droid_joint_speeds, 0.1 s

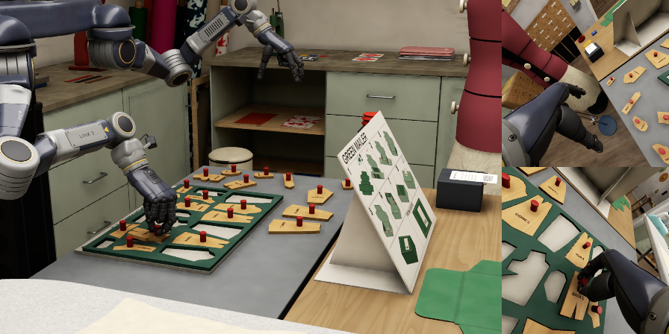R joints 48 61 -110 121 22 -89 82, 389 -132 43, -8 -7 -99, 99 -8 -7, 7, tips 14 33 125, 24 53 126, 6 57 125, -10 41 63, -21 39 57. L joints 80 76 -47 84 72 -93 -8, 459 502 288, 0 0 -100, -100 0 0, 96, tips 15 12 123, 23 -106 124, 6 -106 125, -10 -40 66, -21 -39 60. Torso joints 549. Base. Camera 1099 -1389 612, -35 89 -29, 93 36 -1

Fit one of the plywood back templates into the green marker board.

[0.45, -0.04, -0.35, 0.11, -0.37, 0.48, 0.11, 1.00, 0.000, 0.000, 0.000, 0.000, 0.000, 0.000, 0.000, 0.000, 0.000, 0.000, 0.000, 0.000, 0.000, 0.000, 0.000, 0.00, 0.00, 0.00, -0.01, 0.00, 0.00, -0.01, 0.00, 0.000, 0.000, 0.000, 0.000, 0.000, 0.000, 0.000, 0.000, 0.000, 0.000, 0.000, 0.000, 0.000, 0.000, 0.000, 0.000, 0.000, 0.000, 0.00]
